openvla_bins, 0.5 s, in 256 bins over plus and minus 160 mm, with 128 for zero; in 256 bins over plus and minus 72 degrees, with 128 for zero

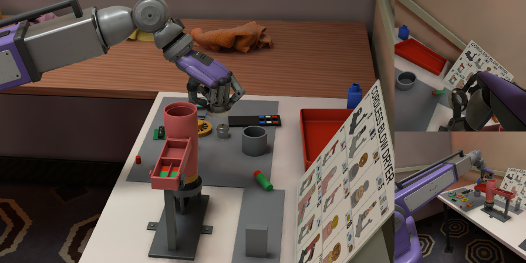R 37 -44 1326, 8 88 47, 94 10 -33, 17, tips 17 22 105, 17 75 105, 7 33 70, -8 28 65, -17 31 57. Base. Camera 795, -4 -87 -49

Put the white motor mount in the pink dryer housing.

90 105 62 128 116 123 4 128 128 128 128 128 128 128 128 128 128 128 127 128 128 128 128 128 128
